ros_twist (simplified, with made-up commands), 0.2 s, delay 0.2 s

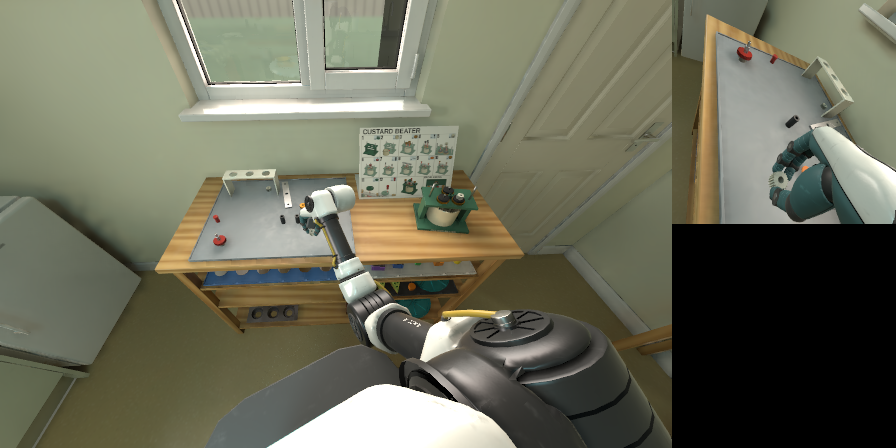R 566 -178 932, 0 1 -100, 88 47 0, 13, tips 15 31 124, 24 59 125, 6 58 125, -10 42 56, -22 41 51. Base. Head -25 48. Camera 64 -37 1542, 60 -28 -74, -42 -91 0

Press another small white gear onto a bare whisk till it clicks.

twist: {linear: {x: -0.069, y: -0.224, z: 0.060}, angular: {x: 0.01, y: -0.02, z: -0.51}}
gripper: {position: 0.000}
thumb: {thumb_x: 0.000, thumb_y: 0.000, thumb_z: 0.000}
index: {index_x: 0.000, index_y: 0.000, index_z: 0.000}
middle: {middle_x: 0.000, middle_y: 0.000, middle_z: 0.000}
ring: {ring_x: 0.000, ring_y: 0.000, ring_z: 0.000}
little: {little_x: 0.000, little_y: 0.000, little_z: 0.000}
cmd_vel: {linear: {x: 0.000, y: 0.000}, angular: {z: 0.00}}
head: {pan: 0.00, tilt: 0.00}
